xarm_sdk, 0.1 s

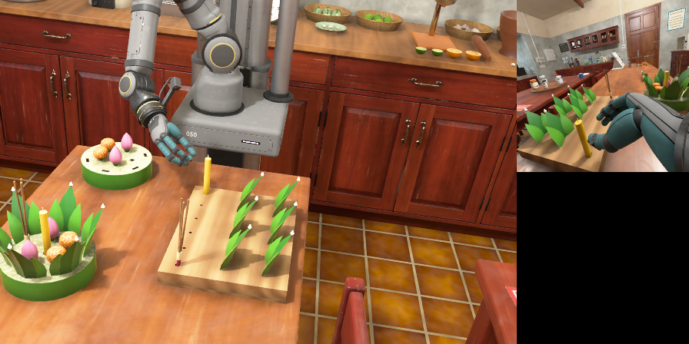R 433 8 115, 12 83 -55, 99 -9 8, 25, tips 13 21 104, 18 58 105, 4 59 105. Camera 1451 230 678, -87 -6 -49, -12 99 9
arm.set_servo_cartesian([433.5, 7.8, 114.8, 171.8, -56.1, 91.9])
arm.set_gripper_position(259)
arm.move_thumb(12.8, 21.3, 104.1)
arm.move_index(17.9, 58.2, 105.1)
arm.move_middle(3.7, 58.7, 105.1)

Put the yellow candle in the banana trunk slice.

arm.set_servo_cartesian([435.8, 20.7, 110.9, 172.8, -57.4, 92.5])
arm.set_gripper_position(266)
arm.move_thumb(12.9, 20.3, 104.3)
arm.move_index(17.9, 58.7, 105.2)
arm.move_middle(3.6, 58.2, 104.9)
